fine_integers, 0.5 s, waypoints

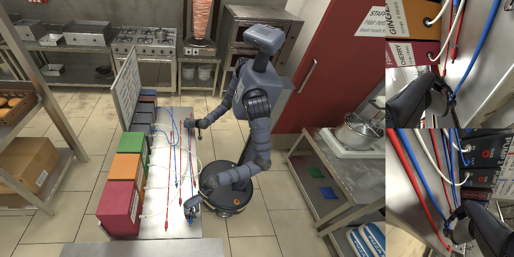R 409 -117 23, 3 -73 -68, 100 4 -1, 3, tips 15 35 124, 16 60 125, 6 44 65, -9 41 58, -21 41 52. L 341 587 22, -5 73 -68, -100 -7 0, 2, tips 15 -34 124, 18 -58 125, 7 -44 63, -10 -41 57, -22 -41 51. Base. Camera 366 924 1002, 1 -72 -70, -100 -7 6
40903,-11673,2251,16937,17730,-7437,261,1518,3456,12395,1578,5993,12520,609,4440,6497,-940,4075,5764,-2143,4080,5190,34054,58654,2196,-18022,16912,7854,246,1490,-3383,12369,1768,-5817,12538,678,-4441,6342,-961,-4094,5676,-2162,-4120,5148,0,0,0

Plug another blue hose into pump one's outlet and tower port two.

39697,-13289,12081,16471,18127,-7384,0,1648,5062,11801,1817,4407,11929,609,4540,6297,-1006,4322,5569,-2143,4180,5090,32755,56521,12001,-18107,17096,8320,0,1853,-5142,11766,1940,-4078,11857,677,-4518,6263,-1076,-4356,5529,-2155,-4197,5068,-2,0,-4
